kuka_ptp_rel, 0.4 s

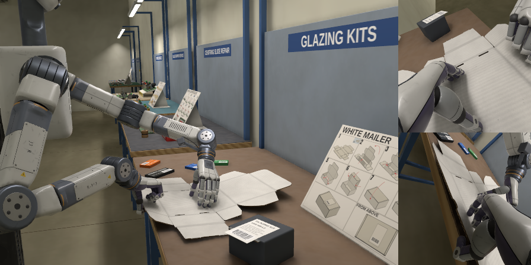R joints -24 35 -20 132 19 -45 -7, 347 -138 19, 24 5 -97, 72 66 21, 28, tips 16 17 106, 16 76 107, 6 43 74, -10 40 66, -21 39 60. L joints 61 -3 -80 40 109 -67 -60, 514 -119 19, -35 -3 -94, 6 100 -6, 96, tips 15 12 123, 21 -106 124, 4 -107 125, -12 -107 122, -28 -104 102. Torso joints 806. Base. Camera 92 -1280 480, 35 92 -18, 93 -36 -3

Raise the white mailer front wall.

R: PTP_REL {A1 0.52, A2 0.20, A3 0.04, A4 -0.21, A5 0.60, A6 -0.21, A7 0.04}
L: PTP_REL {A1 -0.69, A2 -3.15, A3 -0.86, A4 -7.11, A5 1.83, A6 -0.24, A7 -4.59}
SET_torso({t1 -1.4})
